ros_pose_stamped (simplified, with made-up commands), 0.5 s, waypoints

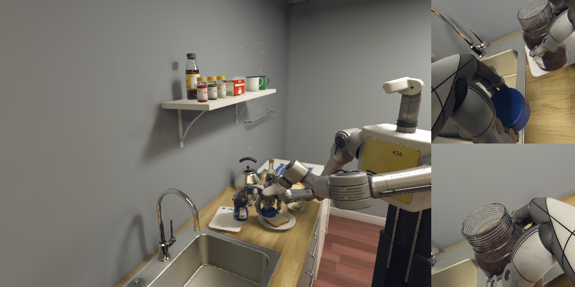R 586 -392 1054, 82 26 -52, 30 -95 0, 68, tips 12 7 133, 25 91 135, 7 93 135, -11 90 131. L 514 -230 1082, 1 1 -100, -94 34 0, 58, tips 12 -13 134, 26 -88 136, 7 -87 135, -11 -47 60. Camera 1035 656 1697, -29 -92 -27, -95 31 -4
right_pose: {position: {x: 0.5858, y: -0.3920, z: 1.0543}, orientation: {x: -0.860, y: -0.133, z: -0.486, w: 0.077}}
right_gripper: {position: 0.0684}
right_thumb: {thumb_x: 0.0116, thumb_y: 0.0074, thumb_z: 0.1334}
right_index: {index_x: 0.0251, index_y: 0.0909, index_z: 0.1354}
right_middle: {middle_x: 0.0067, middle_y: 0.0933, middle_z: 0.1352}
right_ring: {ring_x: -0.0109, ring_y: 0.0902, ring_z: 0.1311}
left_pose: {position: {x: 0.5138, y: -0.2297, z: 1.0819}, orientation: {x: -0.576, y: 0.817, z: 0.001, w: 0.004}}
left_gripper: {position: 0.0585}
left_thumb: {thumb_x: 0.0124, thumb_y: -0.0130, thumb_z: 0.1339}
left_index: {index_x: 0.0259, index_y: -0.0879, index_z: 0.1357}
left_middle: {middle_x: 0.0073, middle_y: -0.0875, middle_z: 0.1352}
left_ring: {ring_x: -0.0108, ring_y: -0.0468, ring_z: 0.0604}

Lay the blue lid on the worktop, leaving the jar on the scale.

right_pose: {position: {x: 0.6405, y: -0.4477, z: 1.0360}, orientation: {x: -0.865, y: -0.092, z: -0.490, w: 0.052}}
right_gripper: {position: 0.0537}
right_thumb: {thumb_x: 0.0086, thumb_y: 0.0419, thumb_z: 0.1277}
right_index: {index_x: 0.0234, index_y: 0.0723, index_z: 0.1336}
right_middle: {middle_x: 0.0071, middle_y: 0.0817, middle_z: 0.1334}
right_ring: {ring_x: -0.0105, ring_y: 0.0845, ring_z: 0.1310}
left_pose: {position: {x: 0.4859, y: -0.2191, z: 0.9687}, orientation: {x: -0.503, y: 0.864, z: -0.002, w: 0.000}}
left_gripper: {position: 0.0436}
left_thumb: {thumb_x: 0.0123, thumb_y: -0.0244, thumb_z: 0.1329}
left_index: {index_x: 0.0255, index_y: -0.0823, index_z: 0.1353}
left_middle: {middle_x: 0.0066, middle_y: -0.0837, middle_z: 0.1350}
left_ring: {ring_x: -0.0108, ring_y: -0.0469, ring_z: 0.0604}
